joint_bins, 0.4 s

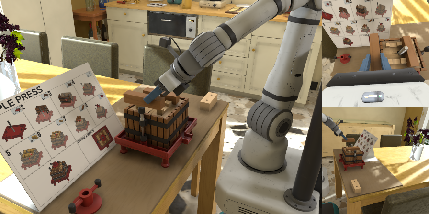R joints -56 -16 131 -49 48 -97, 370 232 251, 69 2 -72, 2 -100 -1, 29. Torso joints 335. Camera -9 914 625, 40 -79 -46, -89 -46 0

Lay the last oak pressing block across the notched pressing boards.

165 106 148 138 104 95 42 128
